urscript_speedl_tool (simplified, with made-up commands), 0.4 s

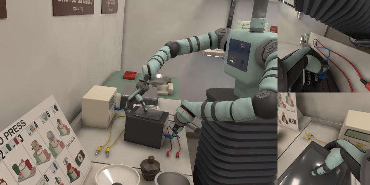R 29 450 1067, 28 74 -62, -90 42 9, 72, tips 13 -3 105, 17 80 105, 3 82 105. L 198 531 1020, -35 93 10, -27 0 -96, 0, tips 13 -33 104, 14 -46 104, 6 -38 53. Base. Camera 574, 3 31 95, 100 -8 0

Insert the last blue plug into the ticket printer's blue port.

right: speedl(in_tool([0.000, -0.005, 0.003, 0.00, 0.00, 0.00]), a=5)
right: rq_move(81)
right: set_thumb([0.000, 0.000, 0.000])
right: set_index([0.000, 0.000, 0.000])
right: set_middle([0.000, -0.003, -0.002])
left: speedl(in_tool([-0.002, 0.000, -0.001, 0.00, -0.02, 0.00]), a=5)
left: rq_move(255)
left: set_thumb([0.000, 0.000, 0.000])
left: set_index([0.000, 0.000, 0.000])
left: set_middle([0.000, 0.000, 0.000])
set_base([0.000, 0.000, 0.000])
